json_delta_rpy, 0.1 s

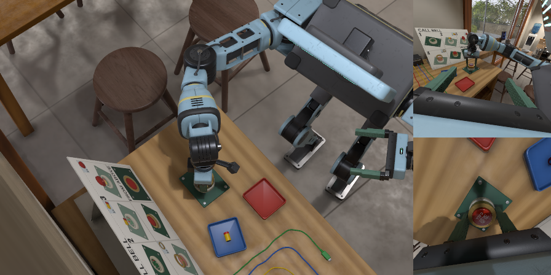R 643 -146 843, 0 0 -100, 79 61 0, 57. L 396 165 1054, 45 -87 -20, -89 -44 -10, 110. Base. Camera 1127 283 2481, -32 -28 -90, -64 77 -1

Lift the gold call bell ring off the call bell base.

{"right": {"position": {"x": 0.0, "y": 0.0, "z": 0.6}, "rotation": {"roll": 0.0, "pitch": 0.0, "yaw": 9.8}, "grip": 0.43}}
